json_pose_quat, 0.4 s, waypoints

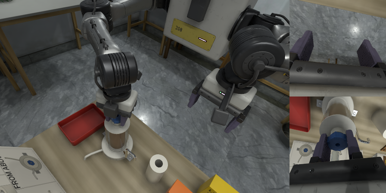R 575 65 186, 0 0 -100, -42 91 0, 35. L 438 265 279, 0 0 -100, 0 -100 0, 94. Camera 761 278 581, -57 -39 -72, -66 74 12
{"right": {"position": [0.575, 0.065, 0.186], "rotation": [0.001, -0.217, 0.976, -0.001], "gripper": 0.035}, "left": {"position": [0.438, 0.265, 0.279], "rotation": [0.000, -1.000, 0.000, 0.000], "gripper": 0.094}}

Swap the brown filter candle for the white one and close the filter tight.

{"right": {"position": [0.575, 0.064, 0.186], "rotation": [0.002, -0.620, 0.785, 0.000], "gripper": 0.025}, "left": {"position": [0.438, 0.265, 0.278]}}
